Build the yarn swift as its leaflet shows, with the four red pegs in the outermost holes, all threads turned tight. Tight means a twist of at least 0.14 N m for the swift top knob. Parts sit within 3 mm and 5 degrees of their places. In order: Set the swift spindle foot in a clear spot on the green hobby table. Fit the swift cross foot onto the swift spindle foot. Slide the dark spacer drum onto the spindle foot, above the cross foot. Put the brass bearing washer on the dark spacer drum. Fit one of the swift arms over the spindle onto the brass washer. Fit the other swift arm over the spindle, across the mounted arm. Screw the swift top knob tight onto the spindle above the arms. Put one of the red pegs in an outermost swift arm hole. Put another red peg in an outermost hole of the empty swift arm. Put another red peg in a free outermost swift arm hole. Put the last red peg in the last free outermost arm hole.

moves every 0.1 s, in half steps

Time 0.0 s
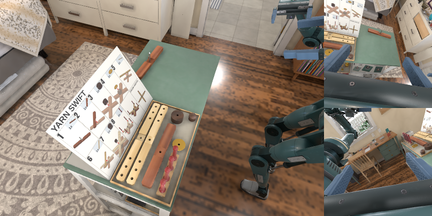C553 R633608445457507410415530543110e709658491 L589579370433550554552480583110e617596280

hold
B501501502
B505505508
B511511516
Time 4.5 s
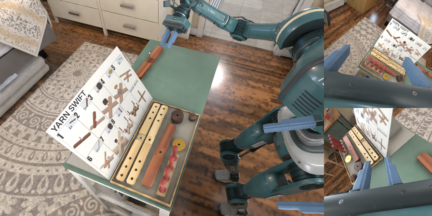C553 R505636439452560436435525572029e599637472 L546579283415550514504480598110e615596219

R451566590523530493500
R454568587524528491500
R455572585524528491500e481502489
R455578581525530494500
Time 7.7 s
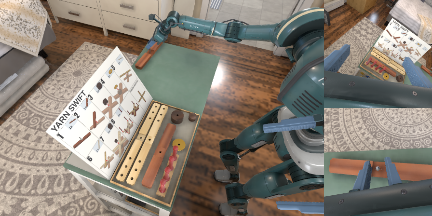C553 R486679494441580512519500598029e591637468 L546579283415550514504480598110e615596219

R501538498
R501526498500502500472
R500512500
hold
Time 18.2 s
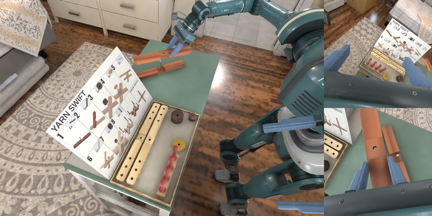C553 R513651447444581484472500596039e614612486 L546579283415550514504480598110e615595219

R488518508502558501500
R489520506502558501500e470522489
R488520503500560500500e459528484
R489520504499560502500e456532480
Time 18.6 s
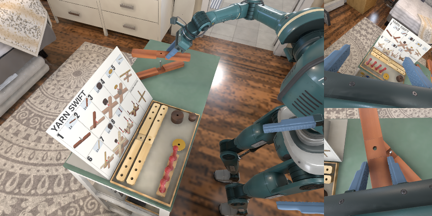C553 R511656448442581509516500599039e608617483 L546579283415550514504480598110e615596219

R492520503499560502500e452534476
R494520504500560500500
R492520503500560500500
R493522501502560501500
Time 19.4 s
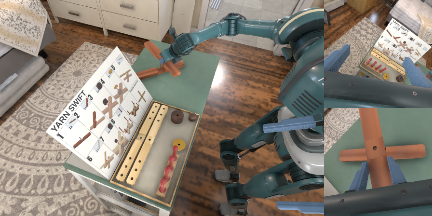C553 R508665449470581550586500552039e585629469 L546579283415550514504480598110e615595219

R498520499502532501500e471490482
R498520499500518500500e485498489
R500512500e495500496
Re500500500
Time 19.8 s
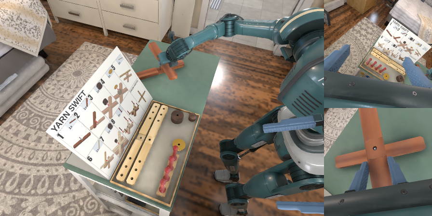C553 R508669449476581554591500541039e581628466 L546579283415550514504480598110e615596219

hold
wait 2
R497502503
R495504506e498488504
R495504506e498484505
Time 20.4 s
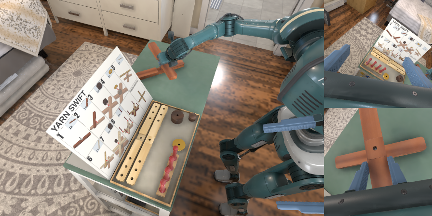C553 R508669450476581554591500541039e581627466 L546579283415550514504480598110e615596219

R495502506e499486506
R495506506500498500500
R496506505
R498508504
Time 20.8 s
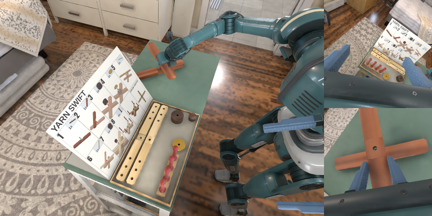C553 R507670451476581553591500542039e580625467 L546579283415550514504480598110e615596219

R498510499
R500512500
R500510500
R500510500
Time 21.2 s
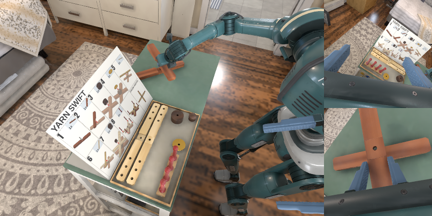C553 R506673451476581553591500542039e581626466 L546579283415550514504480598110e615596219

R501510498
R500510500
R500510500
R500510500
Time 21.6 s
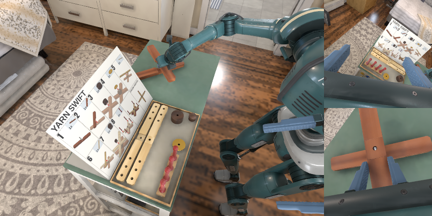C553 R506675451476581553591500542039e581627466 L546579283415550514504480598110e615596219

R500510500
R500510500
R501510498
R501510498
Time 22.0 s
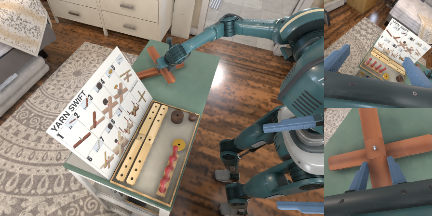C553 R506677451476581553591500542039e581628466 L546579283415550514504480598110e615596219

R500510500
R500510500
R500510500
R500510500
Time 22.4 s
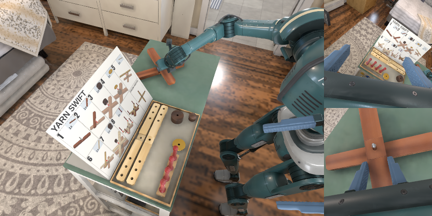C553 R506680451476581553591500542039e581629465 L546579283415550514504480598110e615596219

R500512500
R500512500
R500510500
R500508500
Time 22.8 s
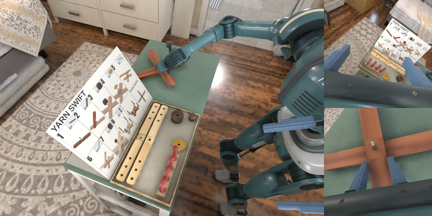C553 R506682451476581553591500542039e581630465 L546579283415550514504480598110e615596219

R500510500
R500510500
R500510500
R500510500
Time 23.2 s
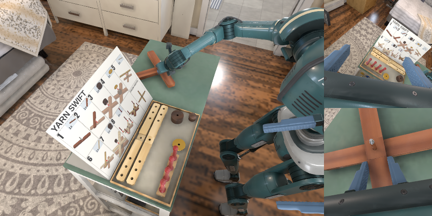C553 R506685451476581553591500542039e581631465 L546579283415550514504480598110e615596219

R500510500
R500510500
R500510500
R500510500
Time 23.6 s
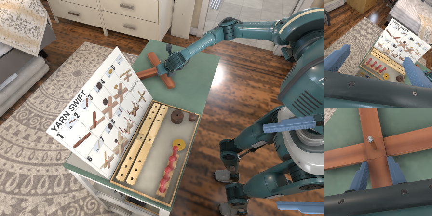C553 R506687451476581553591500542039e581632464 L546579283415550514504480598110e615596219

R500510500
hold
R500500500
hold
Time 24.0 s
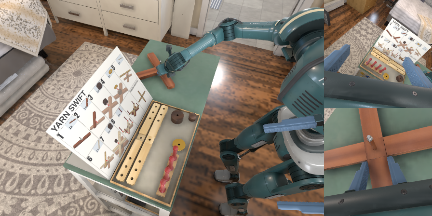C553 R506687451475581553591500542039e581632464 L546579283415550514504480598110e615596219

hold
hold
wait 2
R500500500500500500515
hold
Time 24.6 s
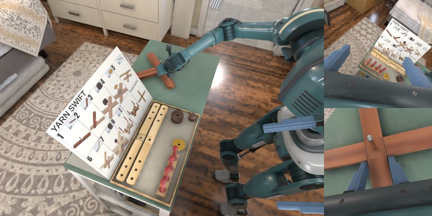C553 R506687451476581553591500542047e581632464 L546579283415550514504480598110e615596219

hold
R502500501
hold
R500490500
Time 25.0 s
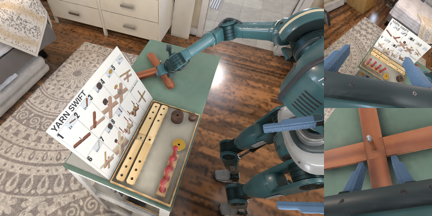C553 R506687451476581553591500542054e581632464 L546579283415550514504480598110e615596219

R500478496500498500500
R503472473500484500500
R509472447500468500500
R512476424500456500500
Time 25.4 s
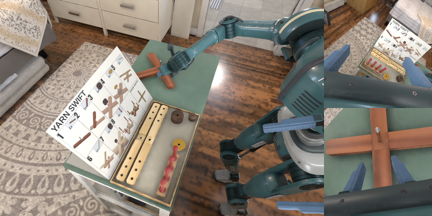C553 R508681443467581549583500556054e582630466 L546579283415550514504480598110e615596219

R514484410498448499513
R516488402498444499500
R517488400499444497500
R517488400499444497500
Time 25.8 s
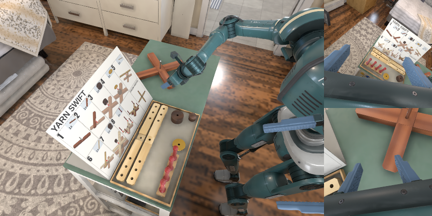C553 R511679423451581532554499584067e583630466 L546579283415550514504480598110e615596219

R517488400499444497500
R519488399498444499500e488494492
R520488402498444499500
R521488400499442497500
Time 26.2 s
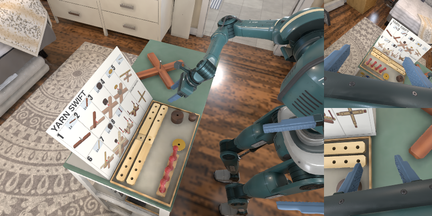C553 R516676401443582509514499599067e580629464 L546579283415550514504480598110e615596219

R521488400499444497500
R519488410499450497500
R518490421499456497500
R513492442498466499500
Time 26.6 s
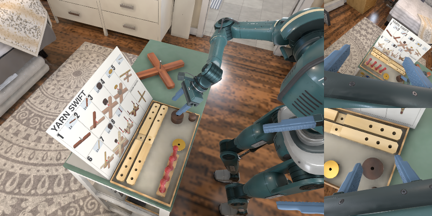C553 R520674383445583489479499598067e576630460 L546579283415550514504480598110e615596219

R508494464498480499500
R505498485498490499500
hold
R500500500500500500500
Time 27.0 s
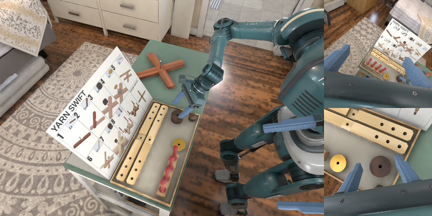C553 R521673379446583484472500596067e575629459 L546579283415550514504480598110e615596219

hold
hold
R500512500e498498499
R500526500
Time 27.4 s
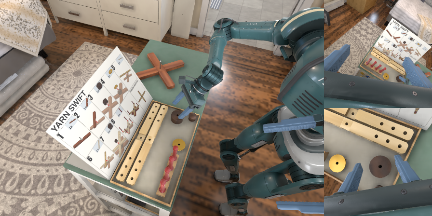C553 R521675379446583485472500596067e575629459 L546579283415550514504480598110e615596219

R498542499
R498550499
R500542500
R502530501500500500460
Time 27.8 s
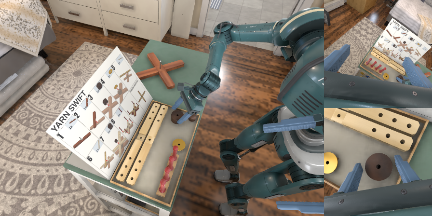C553 R520684379446583485472500596066e576633458 L546579283415550514504480598110e615596219

R500514500500500500460
R500506500500500500460
R500502500500500500490
R500500500500500500490
R500492500500500500490
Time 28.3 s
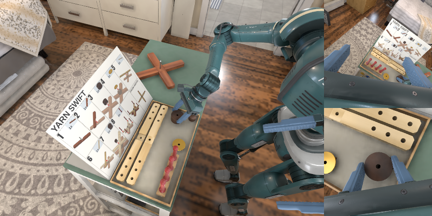C553 R520685379446583485472500596054e576634458 L546579283415550514504480598110e615596219

R498480504
R494466524500502500500
R489462550
R481464581500504500500
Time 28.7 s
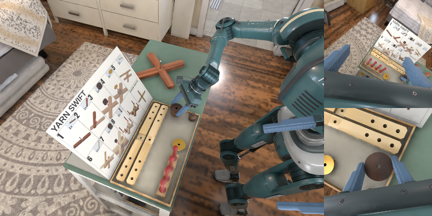C553 R519678387446583485473500596054e578630462 L546579283415550514504480598110e615596219

R475468603500506500500e544452562
R473472613500506500500
R473474613500504500500
R472474615500504500500
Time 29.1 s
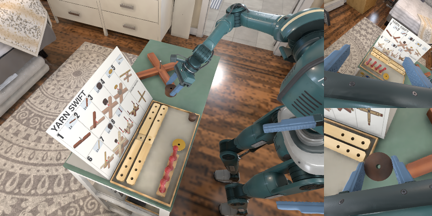C553 R513672411446583487477500597054e589621475 L546579283415550514504480598110e615595219

R474476616500506500500
R474476616500506500500
R473478617500506500500
R474478616500506500500
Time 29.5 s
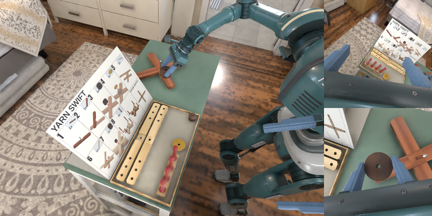C553 R507667436445583489481500598054e599614481 L546579283415550514504480598110e615595219

R476480612502506501500e527472514
R476484601e520482509
R480492588500504500500e511490505
R488504560
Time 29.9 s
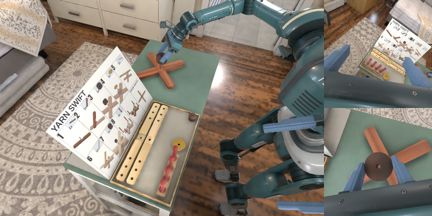C553 R502664456445583491484500599054e604611483 L546579283415550514504480598110e615596219

R492506536
R497506512502502501500
R498502504
hold
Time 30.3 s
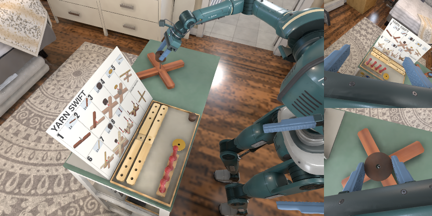C553 R502665459444583492485499599054e604611484 L546579283415550514504480598110e615595219

hold
R501502498
R498504495
R498508495
R499510497
